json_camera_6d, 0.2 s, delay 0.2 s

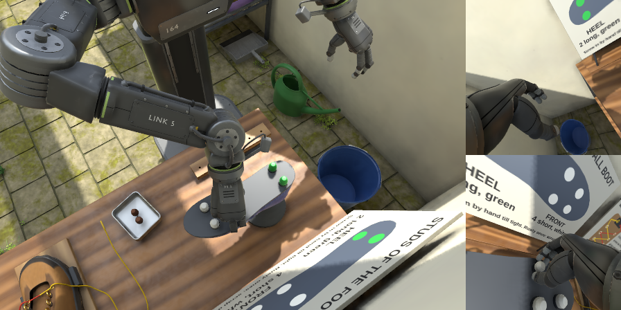R 7 122 683, 3 43 90, 8 90 -43, 20, tips 12 22 105, 21 55 106, 5 54 106, -8 35 48, -18 34 44. L 247 -201 732, 3 44 90, -76 -57 31, 53, tips 13 -7 104, 20 -72 106, 5 -72 105, -8 -34 55, -18 -33 50. Base. Camera 864, -4 -44 -90
{"right": {"position": [0.007, 0.122, 0.683], "rotation": [0.996, -0.086, 0.010, 0.082, 0.900, -0.429], "gripper": 0.020, "thumb": [0.012, 0.022, 0.105], "index": [0.021, 0.055, 0.106], "middle": [0.005, 0.054, 0.106], "ring": [-0.008, 0.035, 0.048], "little": [-0.018, 0.034, 0.044]}, "left": {"position": [0.247, -0.201, 0.732], "rotation": [-0.646, 0.693, -0.320, -0.763, -0.568, 0.309], "gripper": 0.053, "thumb": [0.013, -0.007, 0.104], "index": [0.020, -0.072, 0.106], "middle": [0.005, -0.072, 0.105], "ring": [-0.008, -0.034, 0.055], "little": [-0.018, -0.033, 0.050]}, "base": [0.000, 0.000, 0.000]}

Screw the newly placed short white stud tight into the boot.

{"right": {"position": [0.005, 0.123, 0.682], "rotation": [0.488, -0.794, 0.363, 0.872, 0.428, -0.237], "gripper": 0.021, "thumb": [0.012, 0.023, 0.104], "index": [0.020, 0.056, 0.106], "middle": [0.005, 0.056, 0.106], "ring": [-0.008, 0.033, 0.052], "little": [-0.018, 0.032, 0.047]}, "left": {"position": [0.246, -0.200, 0.731], "rotation": [-0.645, 0.694, -0.319, -0.763, -0.567, 0.309], "gripper": 0.053, "thumb": [0.013, -0.007, 0.104], "index": [0.020, -0.072, 0.106], "middle": [0.005, -0.072, 0.105], "ring": [-0.008, -0.035, 0.055], "little": [-0.018, -0.032, 0.049]}, "base": [0.000, 0.000, 0.000]}
